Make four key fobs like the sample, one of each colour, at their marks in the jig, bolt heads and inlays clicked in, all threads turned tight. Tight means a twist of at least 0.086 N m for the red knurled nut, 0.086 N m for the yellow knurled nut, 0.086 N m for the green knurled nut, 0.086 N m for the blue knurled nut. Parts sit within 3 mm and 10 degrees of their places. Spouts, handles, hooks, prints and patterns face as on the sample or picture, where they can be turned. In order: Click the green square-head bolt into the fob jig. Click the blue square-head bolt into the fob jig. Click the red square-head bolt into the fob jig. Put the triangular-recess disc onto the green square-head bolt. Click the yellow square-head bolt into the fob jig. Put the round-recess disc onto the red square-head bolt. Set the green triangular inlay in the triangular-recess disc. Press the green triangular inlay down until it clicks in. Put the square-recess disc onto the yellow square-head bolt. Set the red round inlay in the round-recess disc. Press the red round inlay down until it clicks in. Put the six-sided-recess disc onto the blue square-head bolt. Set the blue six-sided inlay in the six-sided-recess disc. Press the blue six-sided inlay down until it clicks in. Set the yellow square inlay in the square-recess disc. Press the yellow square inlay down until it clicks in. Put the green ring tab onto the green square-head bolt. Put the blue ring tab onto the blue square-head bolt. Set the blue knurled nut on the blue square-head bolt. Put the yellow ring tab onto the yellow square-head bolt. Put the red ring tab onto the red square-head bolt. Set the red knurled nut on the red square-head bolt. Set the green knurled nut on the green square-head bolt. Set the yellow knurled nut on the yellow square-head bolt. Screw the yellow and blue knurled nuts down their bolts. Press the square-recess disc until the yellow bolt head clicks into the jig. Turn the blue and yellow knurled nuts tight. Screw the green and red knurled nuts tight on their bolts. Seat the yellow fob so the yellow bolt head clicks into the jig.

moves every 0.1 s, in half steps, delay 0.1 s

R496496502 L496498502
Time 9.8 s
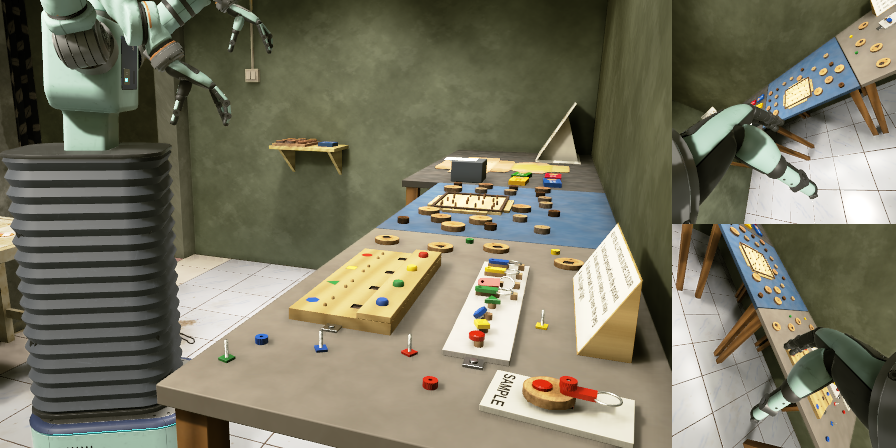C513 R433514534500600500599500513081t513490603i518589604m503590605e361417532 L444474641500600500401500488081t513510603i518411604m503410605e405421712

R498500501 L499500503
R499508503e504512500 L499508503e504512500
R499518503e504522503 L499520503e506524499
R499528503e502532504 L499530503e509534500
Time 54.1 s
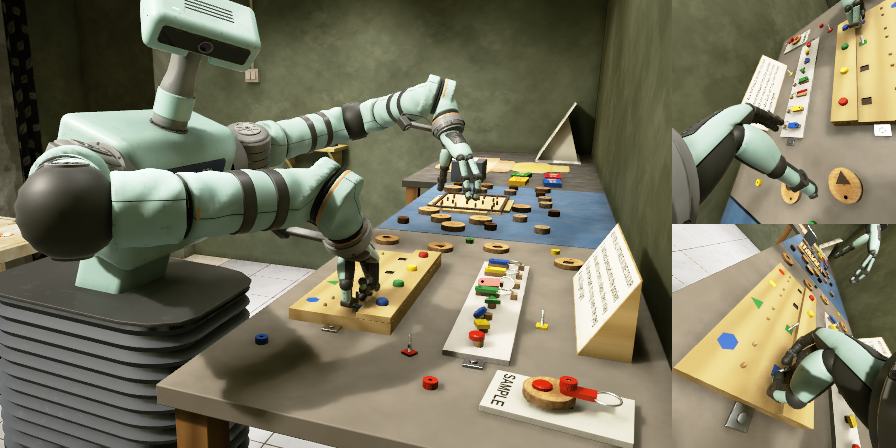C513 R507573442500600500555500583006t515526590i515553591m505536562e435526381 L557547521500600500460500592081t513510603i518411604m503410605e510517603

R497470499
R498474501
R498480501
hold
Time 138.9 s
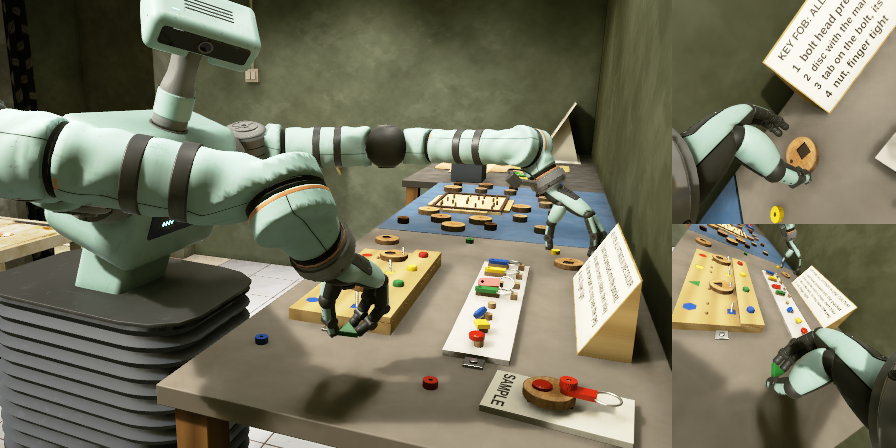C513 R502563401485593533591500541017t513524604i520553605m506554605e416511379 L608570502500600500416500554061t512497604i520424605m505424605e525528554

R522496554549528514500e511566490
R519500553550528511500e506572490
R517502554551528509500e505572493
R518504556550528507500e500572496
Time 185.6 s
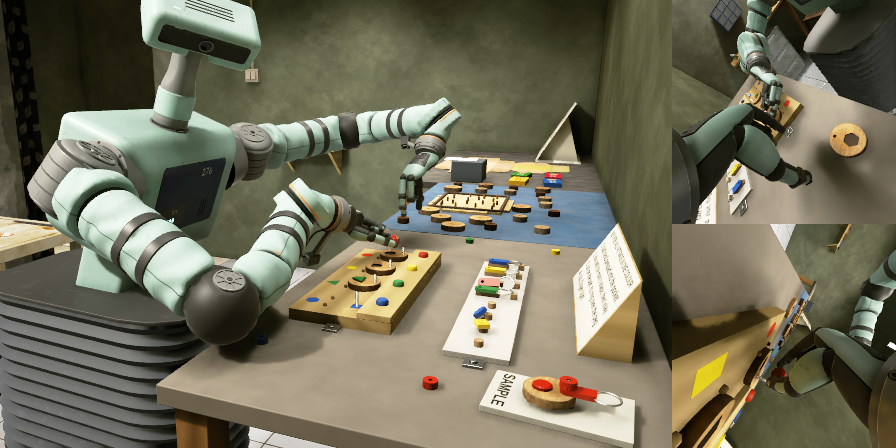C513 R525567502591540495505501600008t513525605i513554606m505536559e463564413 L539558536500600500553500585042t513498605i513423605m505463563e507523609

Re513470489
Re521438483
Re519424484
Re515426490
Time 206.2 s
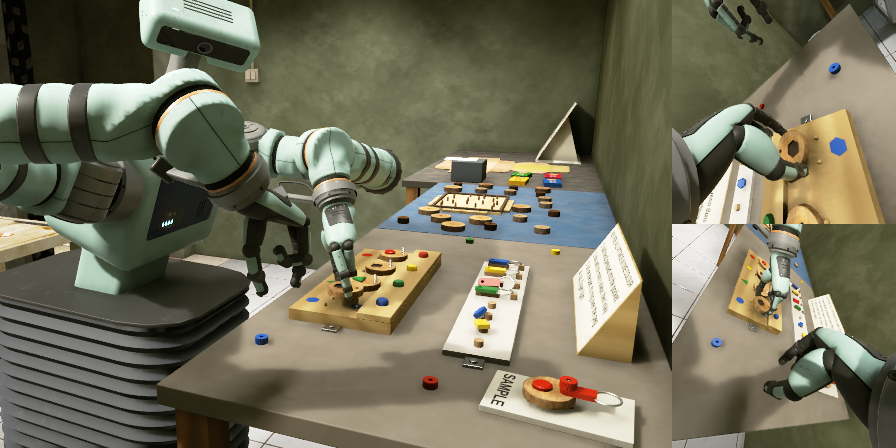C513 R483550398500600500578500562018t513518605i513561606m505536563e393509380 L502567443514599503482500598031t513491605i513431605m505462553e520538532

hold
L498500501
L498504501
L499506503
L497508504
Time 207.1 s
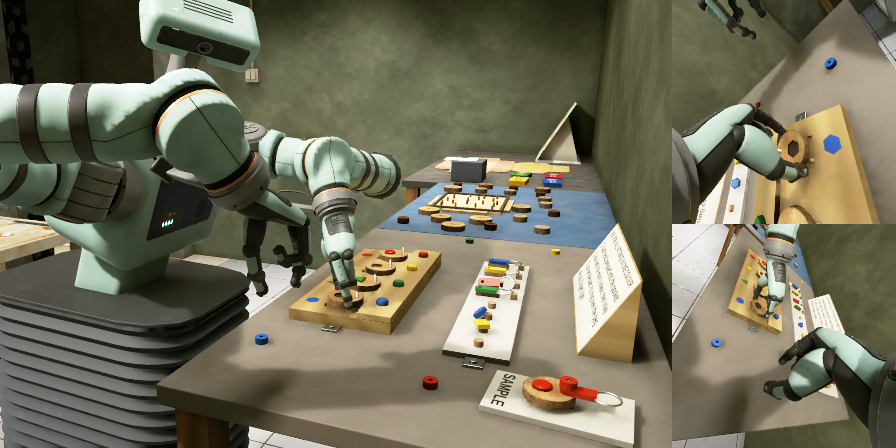C513 R483550398500600500578500562018t513518605i513561606m505536563e393509380 L502571443514599503482500598031t513491605i513431605m505462553e520540532

hold
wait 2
Lt500494500i501507500
Lt500499500i500501500
Lt500501500i500499500
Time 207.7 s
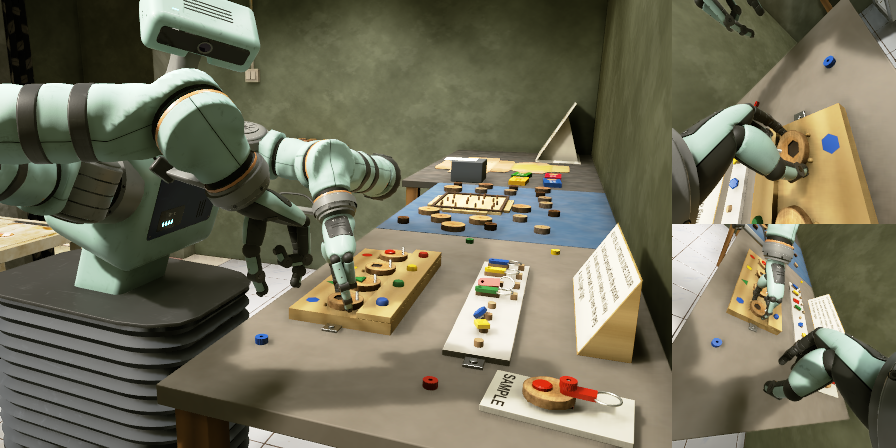C513 R483550398500600500578500562018t513518605i513561606m505536563e393509380 L502571443514599503482500598032t513491605i513431606m505462553e520541532

Lt500502500i500498500
Lt500502500i500498500
Lt500503500i500498500
Lt500505500i500495500m500501503
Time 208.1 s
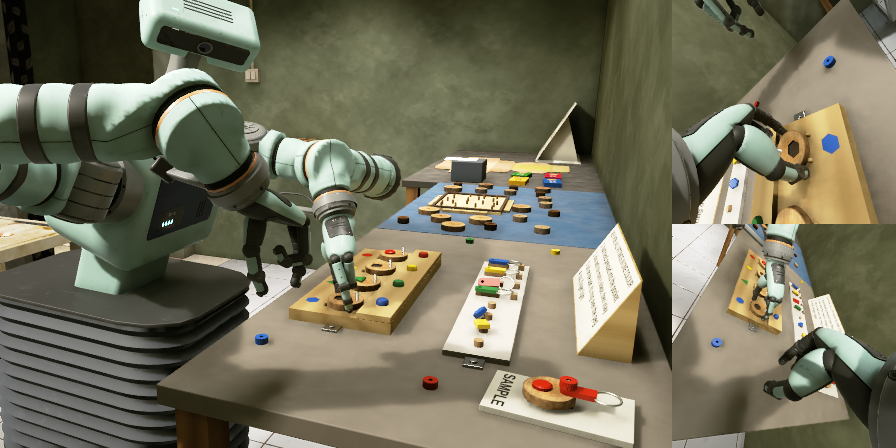C513 R483550398500600500578500562018t513518605i513561606m505536563e393509380 L502571443514599503482500598035t513494605i513429606m505462553e520541532

Lt500504500i500495500m500500505
Lm500500505
Lm500500505
L499492503m500500504
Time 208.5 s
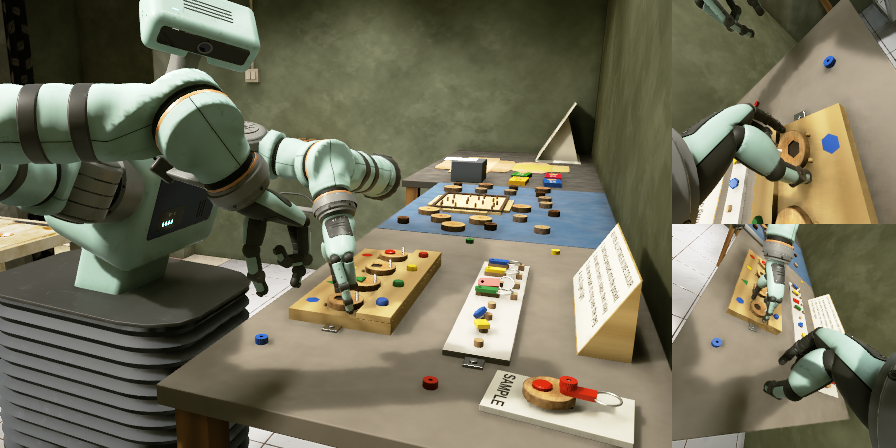C513 R483550398500600500578500562018t513518605i513561606m505536563e393509380 L502571443514599503482500598042t513498605i513424606m505463558e520541532

L499486503m500501504
L497478504
L496470502
L498470501
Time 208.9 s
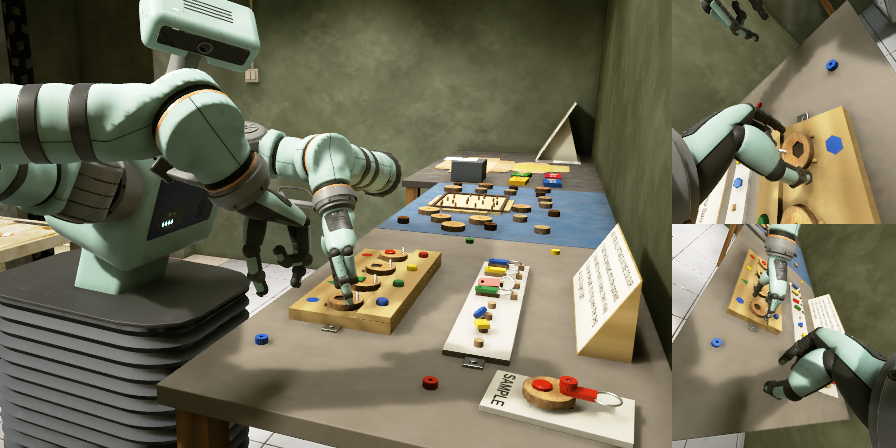C513 R483550398500600500578500562018t513518605i513561606m505536563e393509380 L502568443513599503482500598042t513498605i513424606m505464562e520539532

L499476503
L499484503
L499492503
hold
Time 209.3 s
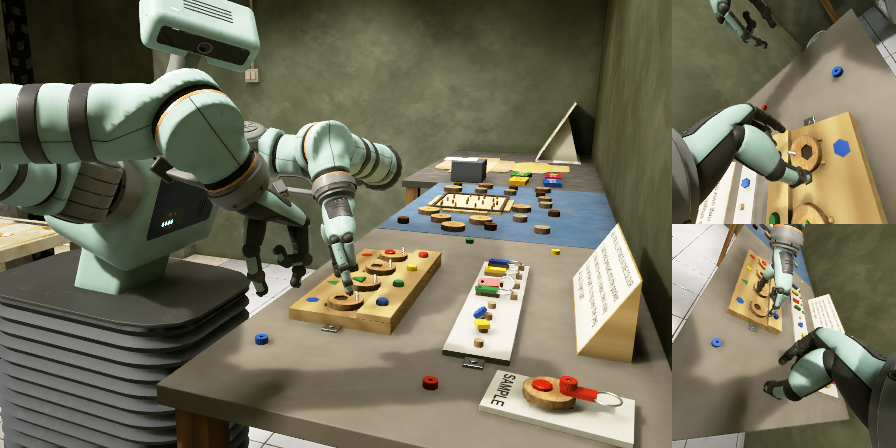C513 R483550398500600500578500562018t513518605i513561606m505536563e393509380 L502565443514599503482500598042t513498605i513424606m505464562e520536531

hold
L510480502t500496500i500504500
L524464499499502503500t500491500i500510500
L552468497500502504500t500490500i500511500
L579478493498502505500t500491500i500510500
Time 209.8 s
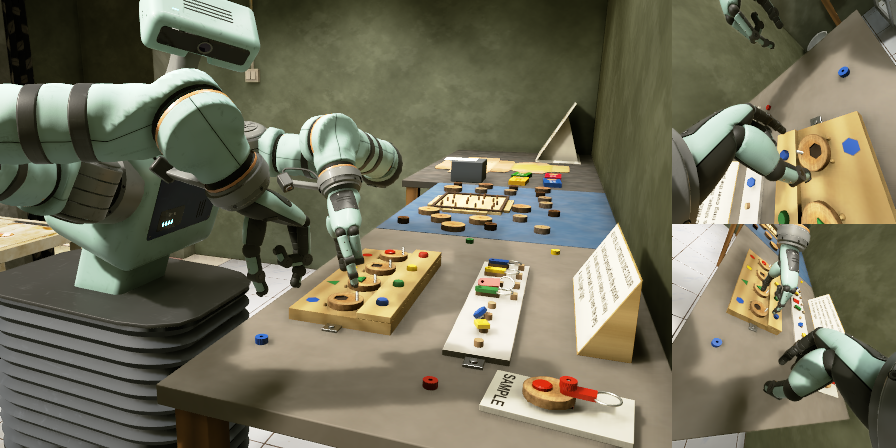C513 R483550398500600500578500562018t513518605i513561606m505536563e393509380 L506560442512599502483500598033t513493605i513430606m505464562e521534532

L598486492497504508500t500492500i500505500e499518503
L607494492497504508500t500501500i500502500e497518493
L609502492499504507500t500498499i500506499m500500499e494512483
L606508489498504505500t500499500i500503500m500499500e488506470
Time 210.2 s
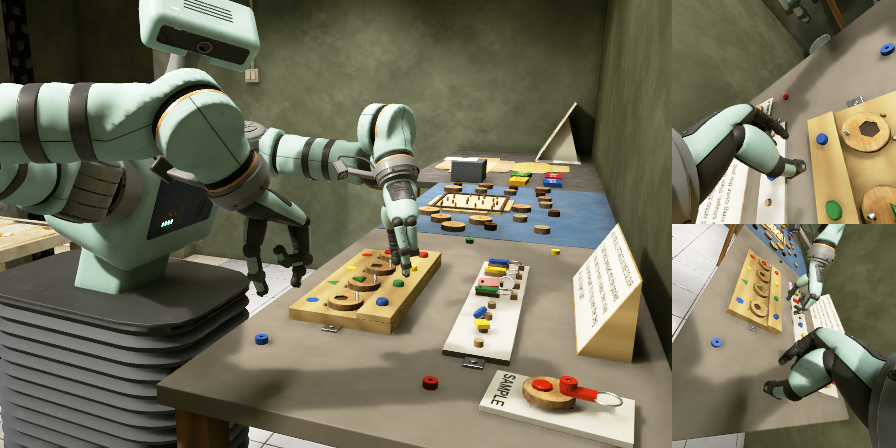C513 R483550398500600500578500562018t513518605i513561606m505536563e393509380 L525558440507600501485500599023t513486605i513437606m505464562e521536533

L589522490498504505500t500496500
L566534495498502505500t500496500i500504500
L538540500497502504500t500498500i499500500
L514534502t500499500i500499500
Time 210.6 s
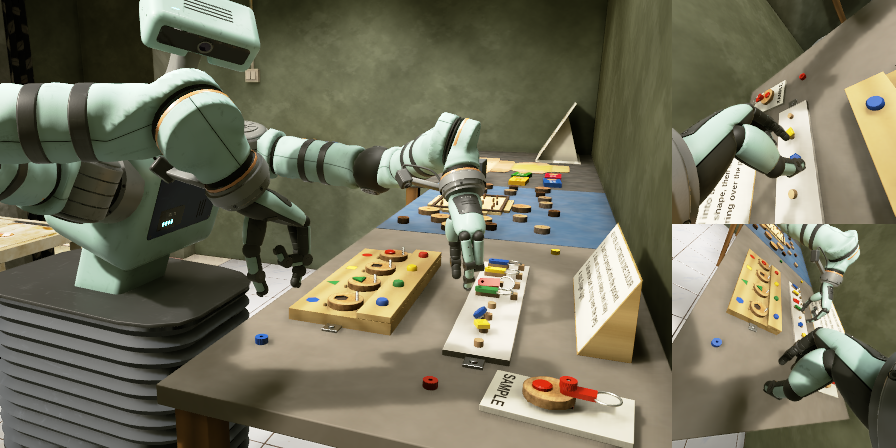C513 R483551398500600500578500562018t513518605i513561606m505536563e393509380 L545563437501600501488499599019t513483605i513440606m505463562e518537527

L504520503i500498500
hold
hold
hold
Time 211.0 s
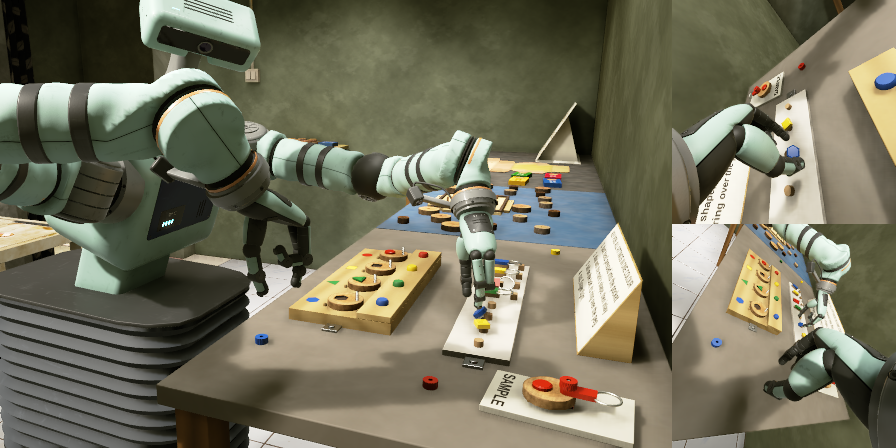C513 R483550398500600500578500562018t513518605i513561606m505536563e393509380 L547569437500600500489500599019t513483605i513440606m505463562e517540526

L497500504
L497506504
L496510502
L496512502
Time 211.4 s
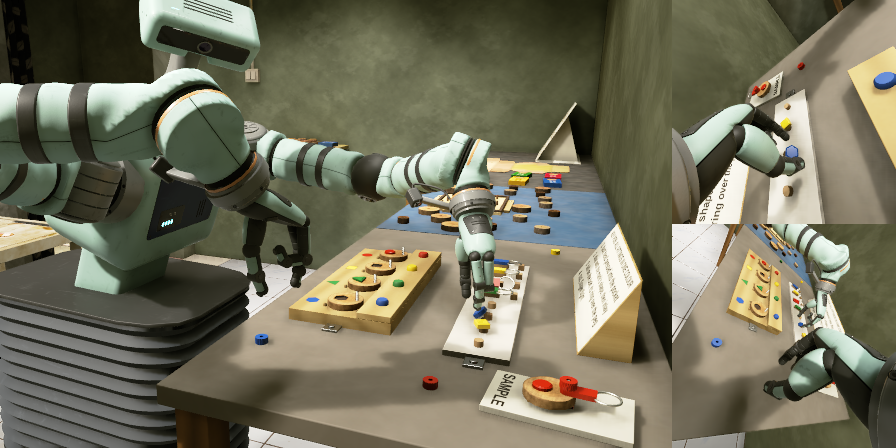C513 R483550398500600500578500562018t513518605i513561606m505536563e393509380 L547570437500600500489500599019t513483605i513440606m505463562e517541526

L498510501
L499506503
L498500505
L500498509
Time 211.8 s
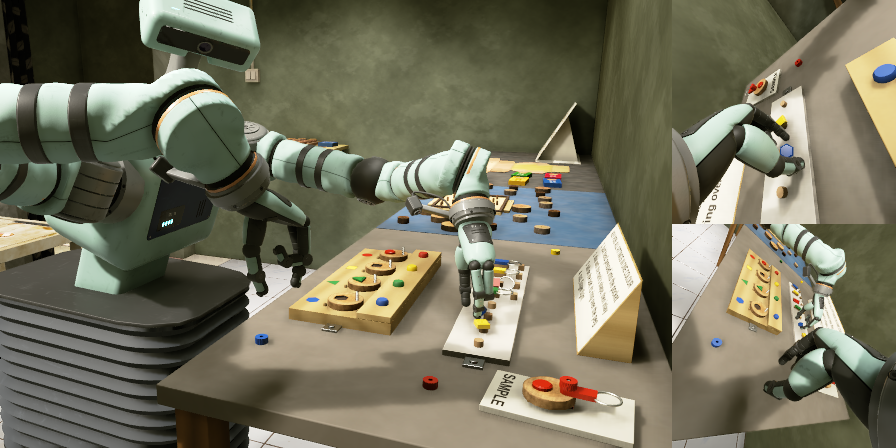C513 R483551398500600500578500562018t513518605i513561606m505536563e393509380 L547573437500600500488500599019t513483605i513440606m505463562e517542526

L502496513
L503496514
L503496516
L503496516
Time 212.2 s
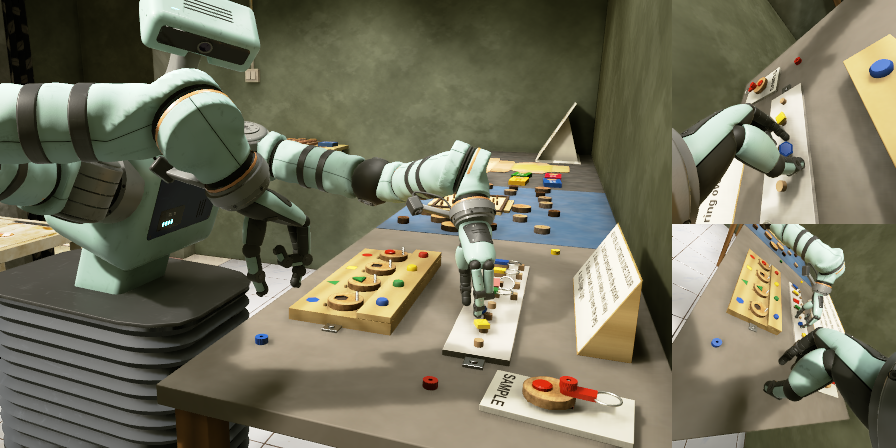C513 R483550398500600500578500562018t513518605i513561606m505536563e393509380 L548573439500600500489500599019t513483605i513440606m505463562e518543529

L503496514
L503496514
L502496513
L500496509
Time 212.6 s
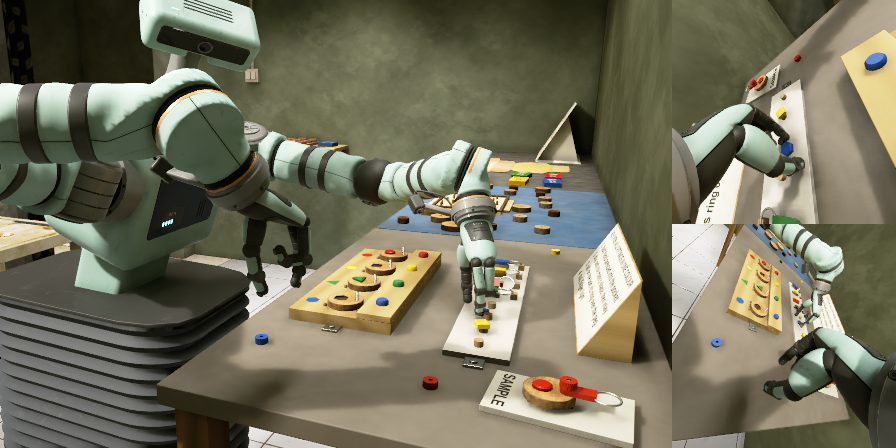C513 R483550398500600500578500562018t513518605i513561606m505536563e393509380 L549573441500600500489500599019t513483605i513440606m505463562e519543530

L500488504
L499482503
L497480504
L497482504
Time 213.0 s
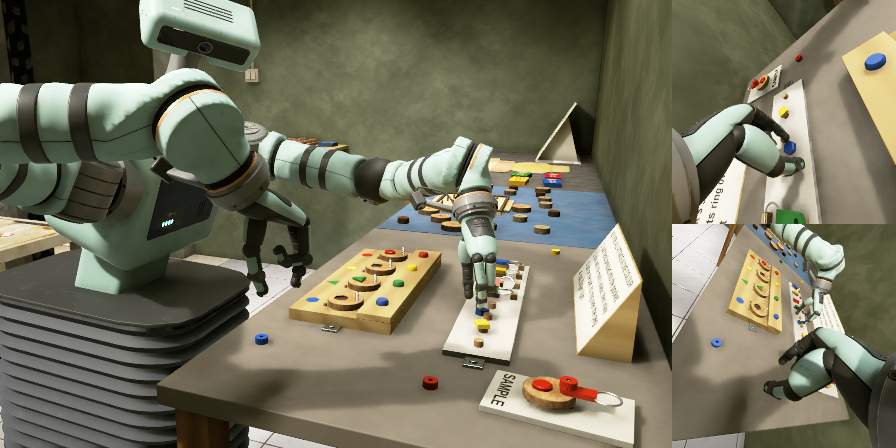C513 R483550398500600500578500562018t513518605i513561606m505536563e393509380 L549571442500600500489500599019t513483605i513440606m505463562e519543531

hold
hold
hold
L502490499500496500500t500499500
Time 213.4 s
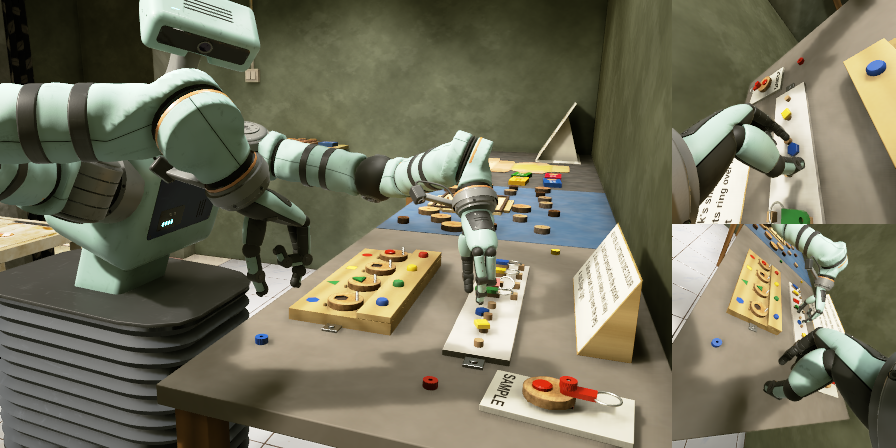C513 R483550398500600500578500562018t513518605i513561606m505536563e393509380 L549569442500600500488500599019t513483605i513440606m505463562e519542531

L505484496500488500500
L505486496500474500500
L501492497500460500500
L500498500500452500500
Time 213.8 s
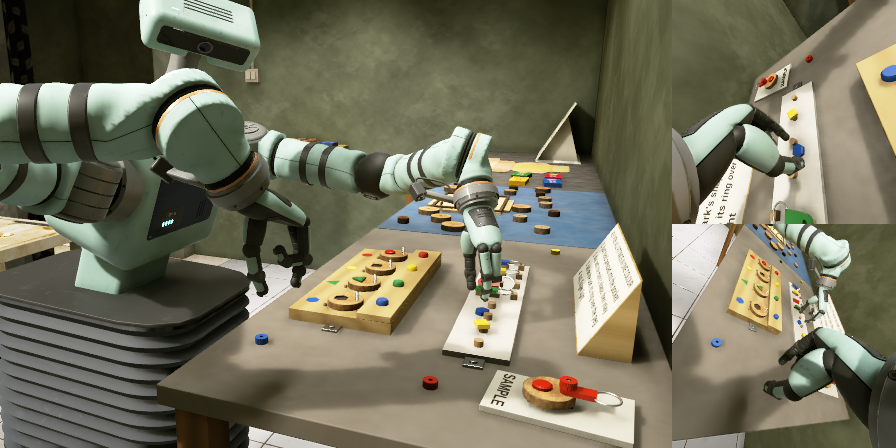C513 R483550398500600500578500562018t513518605i513561606m505536563e393509380 L550567441500600500478500598018t513482605i513440606m505463562e519540530

L501498502500448500500
L503496501500446500500
L500496500499446498500
L500496500499448498500
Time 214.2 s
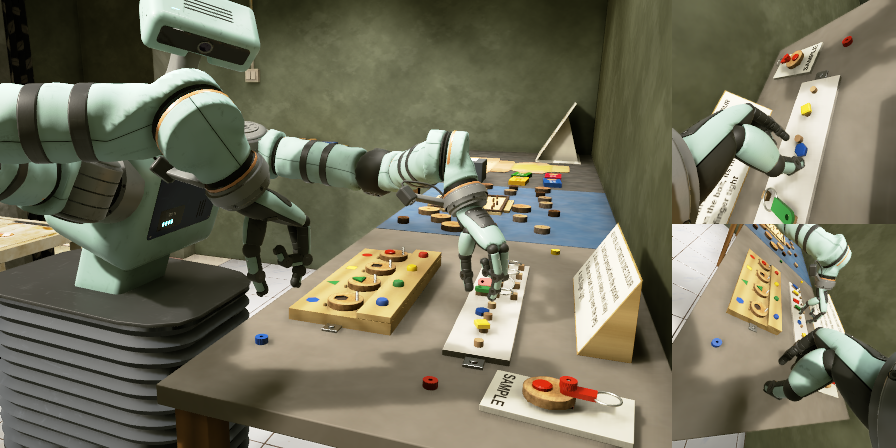C513 R483550398500600500578500562018t513518605i513561606m505536563e393509380 L551568440500600501439499579018t513482605i513440606m505463562e519538529

L500496500500448500500
L500496500500452500500
L500498500500458500500
L498498501500468500500
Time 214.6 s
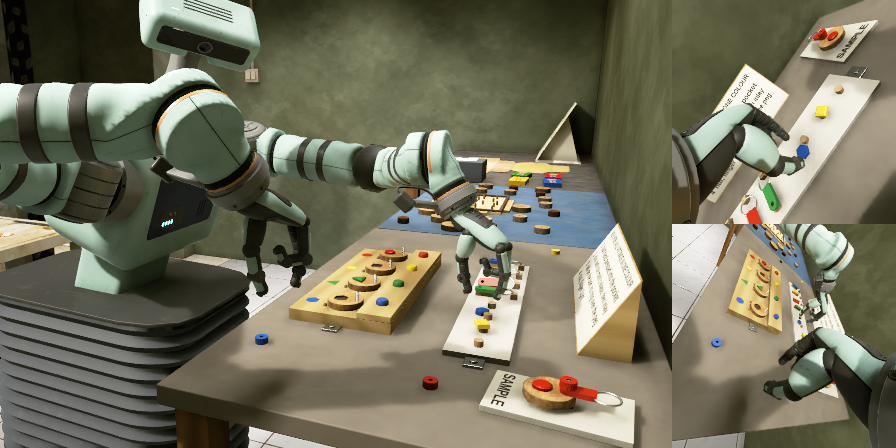C513 R483550398500600500578500562018t513518605i513561606m505536563e393509380 L551568440500600500416500554018t513482605i513440606m505463562e517536526

L499498503500480500500
L497498504499490498500
hold
hold
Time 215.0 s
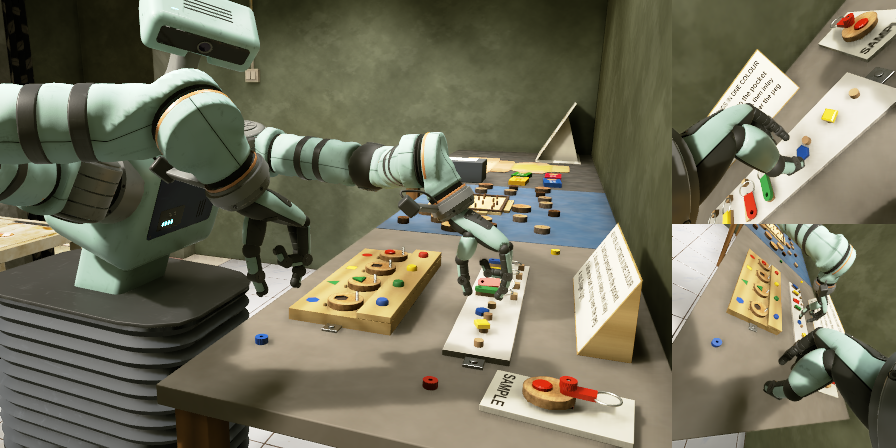C513 R483551398500600500578500562018t513518605i513561606m505536563e393509380 L551568440500600500408500539018t513482605i513440606m505463562e516535522

L499496503
hold
hold
L497504504
L499510503499500503500
